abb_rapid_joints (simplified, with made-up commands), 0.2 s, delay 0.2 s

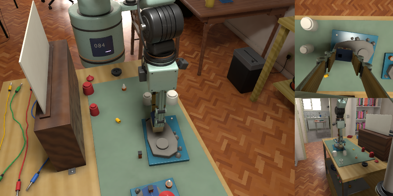R joints -9 43 105 0 32 -74, 784 118 106, 0 0 -100, 99 -13 0, 55. Torso joints 154. Camera 1282 -59 696, -69 20 -69, 27 96 0
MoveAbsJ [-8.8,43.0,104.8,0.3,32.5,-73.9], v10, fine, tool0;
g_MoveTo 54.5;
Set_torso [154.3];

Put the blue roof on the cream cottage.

MoveAbsJ [-9.1,43.2,105.2,-1.1,31.4,-73.2], v30, fine, tool0;
g_MoveTo 51.0;
